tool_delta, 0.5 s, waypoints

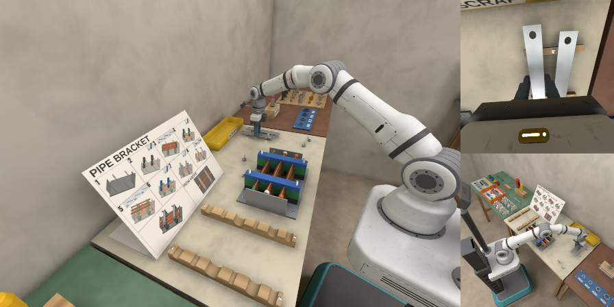R 128 534 1023, 0 100 1, 43 -1 90, 30. Base. Camera 558, -2 54 84, 100 4 0

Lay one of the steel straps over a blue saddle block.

R493491398500500500470 B500500500
